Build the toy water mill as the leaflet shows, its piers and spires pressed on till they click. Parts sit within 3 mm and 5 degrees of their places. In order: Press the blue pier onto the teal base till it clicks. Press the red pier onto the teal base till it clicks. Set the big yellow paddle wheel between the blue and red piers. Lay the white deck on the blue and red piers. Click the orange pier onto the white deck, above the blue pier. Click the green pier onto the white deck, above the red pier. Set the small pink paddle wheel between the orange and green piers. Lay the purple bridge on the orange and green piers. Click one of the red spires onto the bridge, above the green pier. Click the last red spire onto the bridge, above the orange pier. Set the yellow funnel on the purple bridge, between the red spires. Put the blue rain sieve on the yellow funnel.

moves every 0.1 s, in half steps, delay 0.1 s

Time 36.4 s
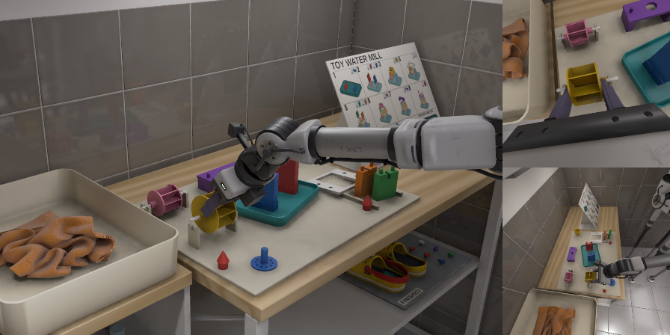C522 R489623510453576545569500573049e594560440

R551420553500488500500
R558426563500486500500
R561434566500486500500
R563440570500486500500e512432515
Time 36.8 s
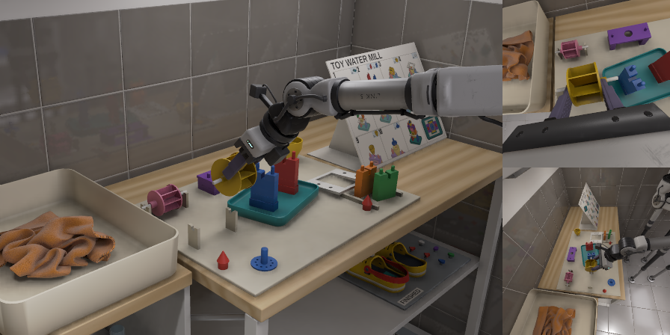C522 R500608522448576540562501579049e598541441

R564450574500486498500e505468508
R564460580502486498500e492504503
R565478584502488500500e477512510
R563500584500490500500
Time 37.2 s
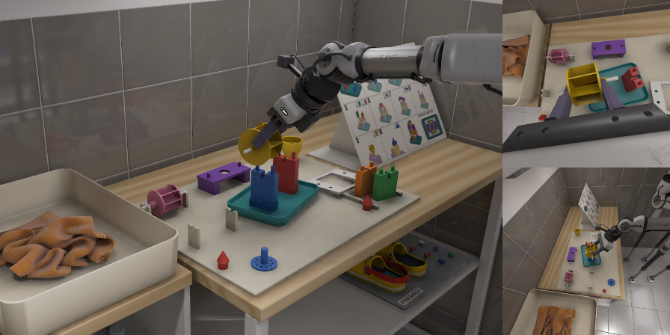C522 R513599537445576535554500584049e597538443

R551528571500492500500
R535548551
R521552526502496500500
R509540509
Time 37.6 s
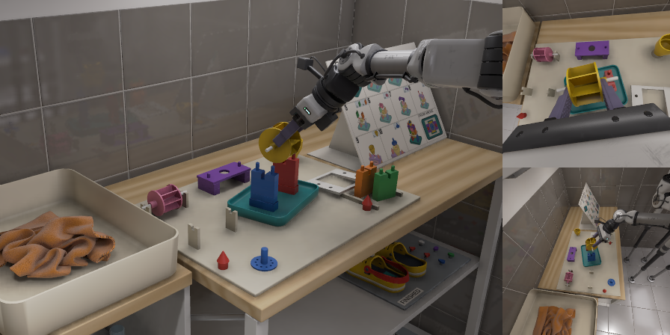C522 R521607548444576533551500586049e589542446

R502522502
R500508500
hold
hold
hold
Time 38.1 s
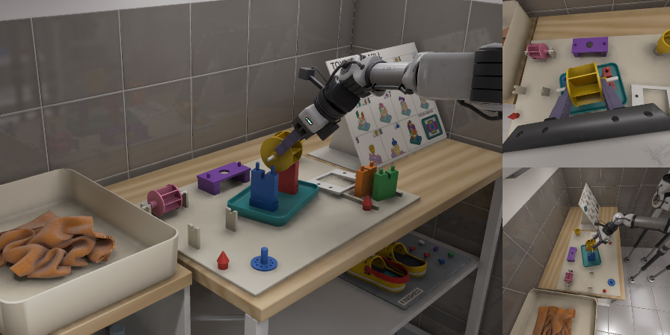C522 R522610548444576533550500586049e589545446

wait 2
R492508503
R487518507
R487526507
R490526505
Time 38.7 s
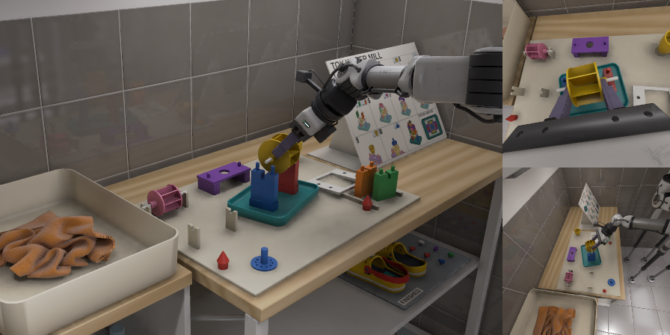C522 R520612549444576533551500586049e586547447

R494522503
R498518500
R500514500
R500512500
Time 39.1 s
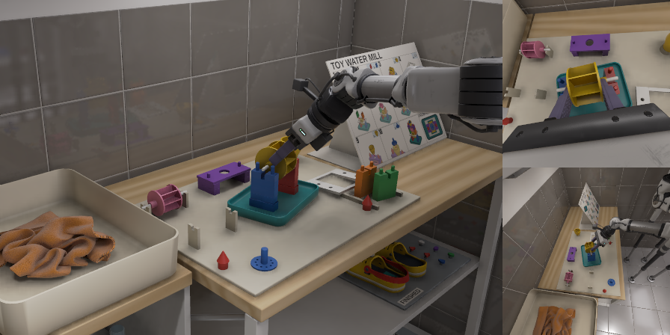C522 R519616549444576533550500586049e585550448

R500510500
R500512498
R500512500e498504500
R500514500e498502500
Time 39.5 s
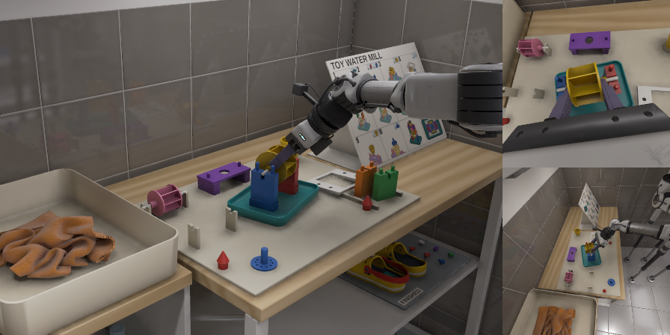C522 R519619549444576533550500586049e585552448

R500510500
R500510500
hold
hold
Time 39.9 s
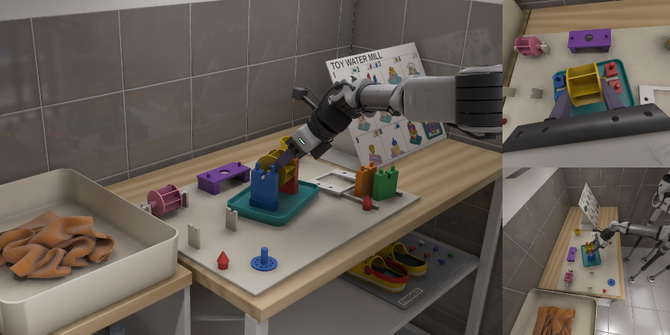C522 R519620549443576533551500586049e584552448

hold
R500502500500500498510
R500502500500500498508
hold
hold
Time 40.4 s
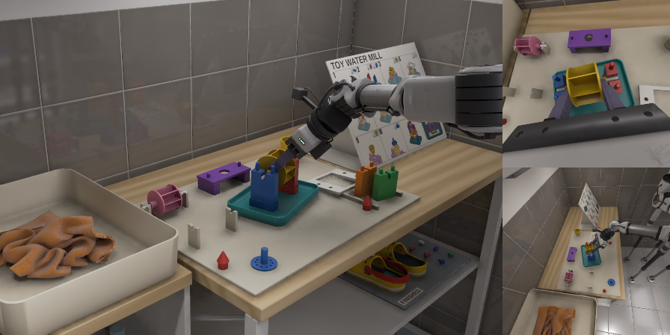C522 R519621549444576533551500586057e584552448

hold
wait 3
R512476495
R521454490500496500500
R525448493498484496500
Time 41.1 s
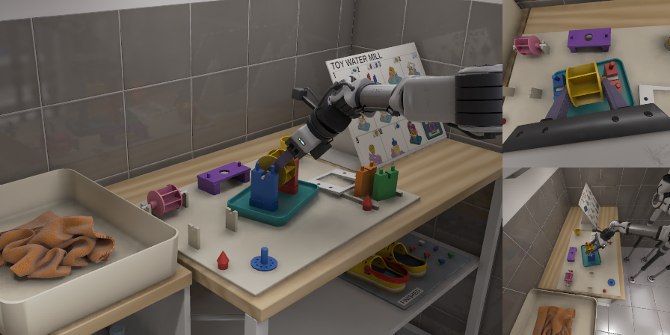C522 R520618549444576533550500586057e586549447

R524462504495470492500
R521476512495464490500
R517488512497462490500
R517494514497462490500
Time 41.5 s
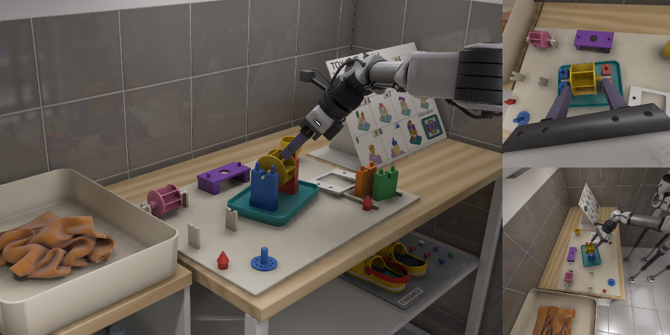C522 R525611549443579520532500595057e582544453

R520498518497460490500
R525502526499460490500e452484561
R529508531499462490500
R538514538499462490500
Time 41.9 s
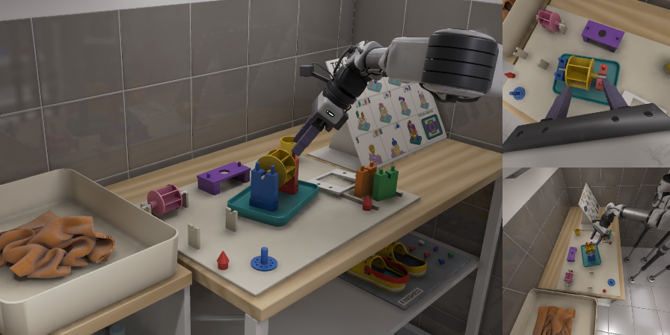C522 R530611553445583503506500600057e572542465

R547520546501462490500
R553524551503462490500
R553526553503462490500
R553526551503462490500
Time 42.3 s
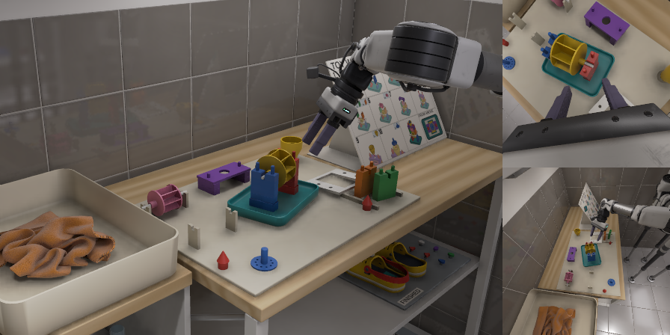C522 R539615562452587490480499598057e562544481

R549524549503462490500
R547522546503462490500
R544520542505462489500
R542522540505462491500
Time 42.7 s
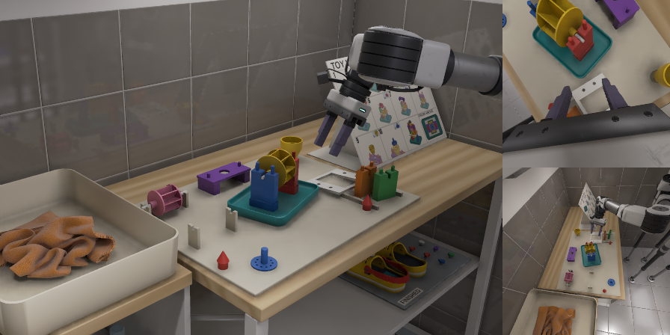C522 R549620571462591481455500589057e557550496

R538524538505462491500
R533534533505468493500
R527540526506474495500
R513540513504484498500
